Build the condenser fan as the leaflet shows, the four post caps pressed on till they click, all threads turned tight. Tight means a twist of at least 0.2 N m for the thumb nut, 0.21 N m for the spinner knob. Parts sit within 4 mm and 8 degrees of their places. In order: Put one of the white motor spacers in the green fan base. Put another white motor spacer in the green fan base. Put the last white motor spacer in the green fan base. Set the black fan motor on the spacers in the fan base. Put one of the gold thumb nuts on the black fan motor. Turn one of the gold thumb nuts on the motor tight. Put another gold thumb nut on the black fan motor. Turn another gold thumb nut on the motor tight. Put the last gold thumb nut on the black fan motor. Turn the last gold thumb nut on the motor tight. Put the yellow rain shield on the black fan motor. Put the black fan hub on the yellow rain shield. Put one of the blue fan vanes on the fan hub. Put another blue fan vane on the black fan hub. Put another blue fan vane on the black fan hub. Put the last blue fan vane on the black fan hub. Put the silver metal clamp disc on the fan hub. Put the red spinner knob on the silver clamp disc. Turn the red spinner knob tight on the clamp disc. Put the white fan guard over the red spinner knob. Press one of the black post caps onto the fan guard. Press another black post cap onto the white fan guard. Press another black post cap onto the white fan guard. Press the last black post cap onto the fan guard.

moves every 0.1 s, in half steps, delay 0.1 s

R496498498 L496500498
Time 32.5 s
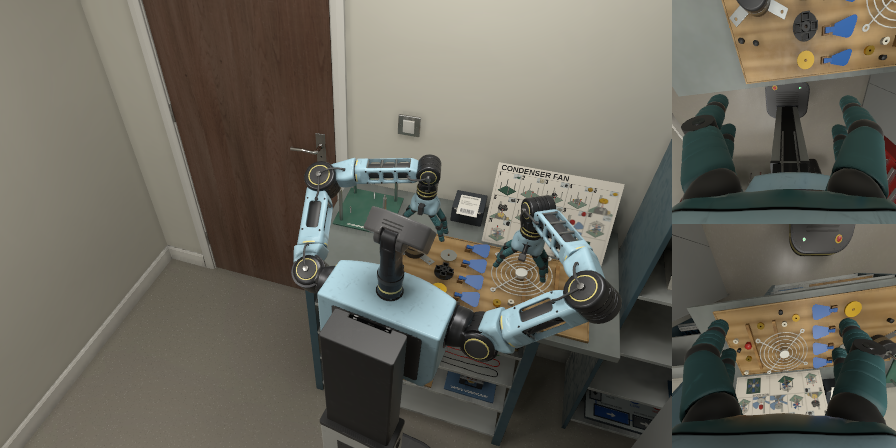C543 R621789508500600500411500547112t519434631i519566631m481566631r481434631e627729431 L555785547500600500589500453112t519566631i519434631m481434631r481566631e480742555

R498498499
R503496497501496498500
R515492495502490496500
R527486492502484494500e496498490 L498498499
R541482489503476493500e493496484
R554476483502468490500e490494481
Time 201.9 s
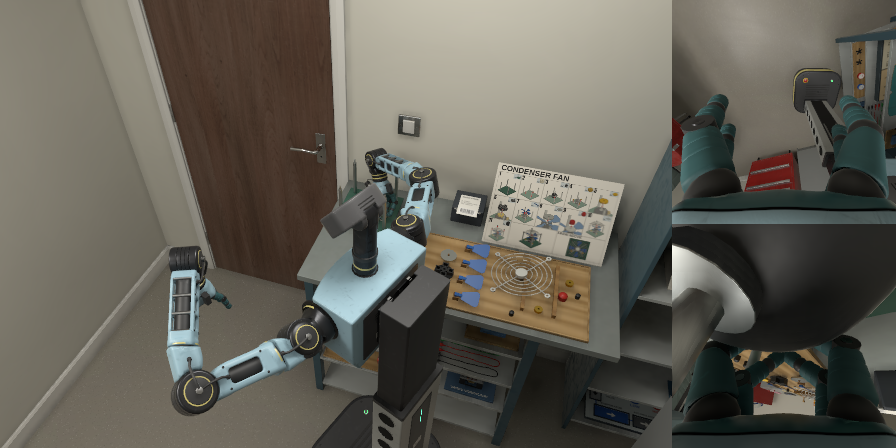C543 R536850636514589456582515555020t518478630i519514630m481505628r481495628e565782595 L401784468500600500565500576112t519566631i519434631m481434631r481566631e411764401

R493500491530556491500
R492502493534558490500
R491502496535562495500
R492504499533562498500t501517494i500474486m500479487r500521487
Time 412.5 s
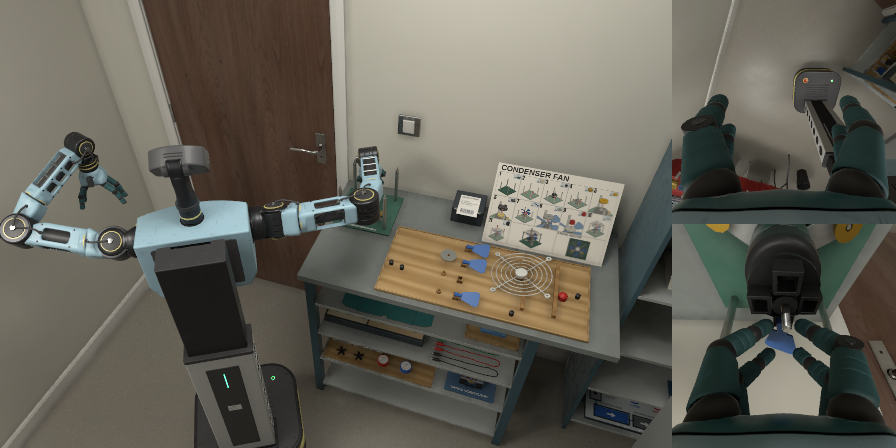C543 R523827661509587549403495526021t519482631i519519631m481518631r481482631e511772558 L295785593500600500599500517112t519566631i519434631m481434631r481566631e259764534

R508418481500506500500
R516398466500516500500
R532396437498524499500
R544410414497530501500
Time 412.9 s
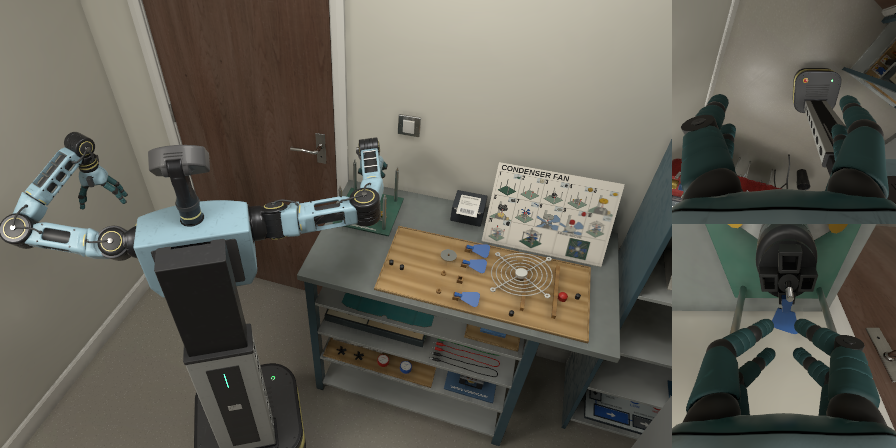C543 R526813657512587548405496532021t519482631i519519631m481518631r481482631e512769554 L295785593500600500599500517112t519566631i519434631m481434631r481566631e259764534

R557436392497536501500e496476419
R565460378496540500500e491478410
R568484370496544500500
R569500368495546502500
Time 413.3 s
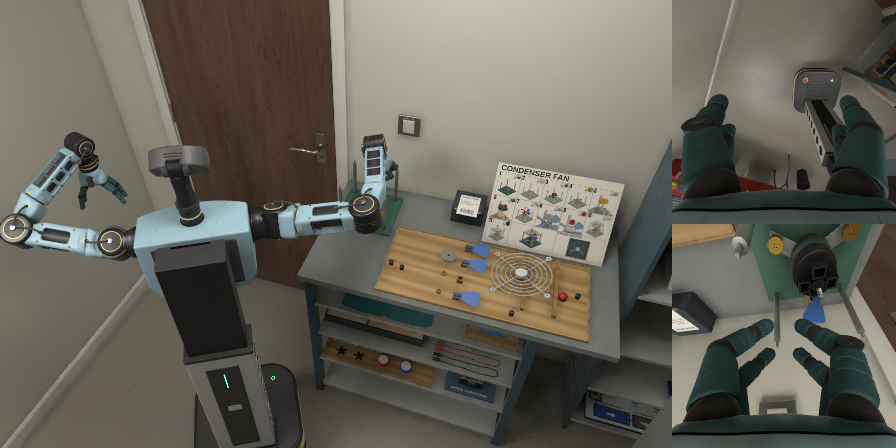C543 R536805638522588543414496551021t519482631i519519631m481518631r481482631e511765540 L295785593500600500599500517112t519566631i519434631m481434631r481566631e259764534

R568512370495548502500
R567520372495548502500e475484423
R567526374495550502500
R566530376497552503500
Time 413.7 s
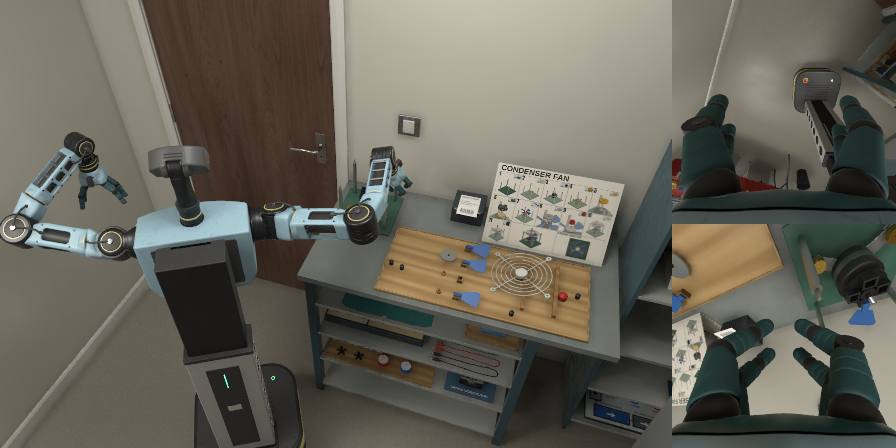C543 R548807617531589534431496573021t519482631i519519631m481518631r481482631e507762526 L295784593500600500599500517112t519566631i519434631m481434631r481566631e259764534

R565530378497552503500
R562530379497552503500
R564530379495552502500e477492460
R565530378495554502500e481498466
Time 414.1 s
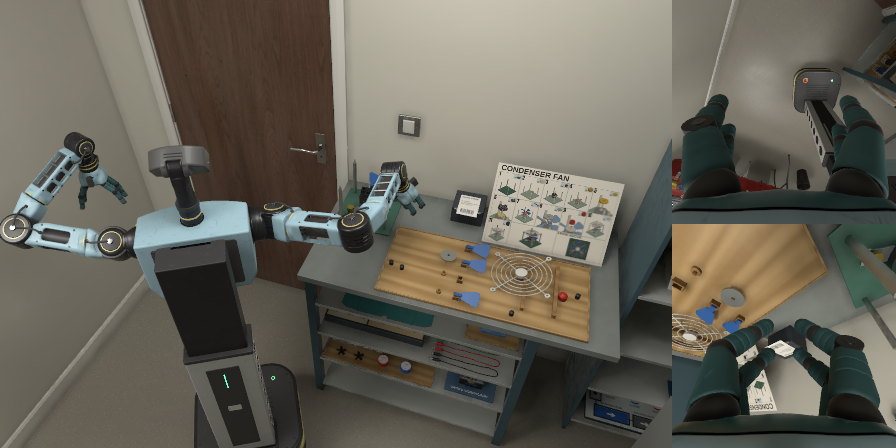C543 R559813597538590522456497590021t519482631i519519631m481518631r481482631e502760518 L295784593500600500599500517112t519566631i519434631m481434631r481566631e259764534

R565530378497552503500e483502472
R565532378497552503500e486500477
R565532378497550503500e490502483
R565534378497550503500e494504489
